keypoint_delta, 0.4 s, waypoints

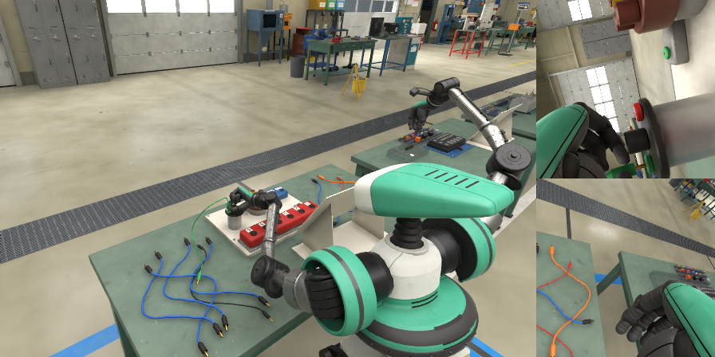R 603 456 1280, -1 100 1, -6 -1 100, 27, tips 15 26 124, 21 68 126, 4 68 125, -12 69 122, -28 71 109. L -138 788 1174, -88 46 -10, 17 12 -98, 1, tips 13 -34 107, 19 -55 108, 6 -45 63, -10 -43 56, -22 -41 51. Base. Camera 917, 2 48 88, 100 -4 0

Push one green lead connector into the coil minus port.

R499500500501500496500500505t500500500i500500500m500500500r500501500l500500500 L497502506502500495503502486t503492496i501507496m500500500r500500500l501500500 B500500500
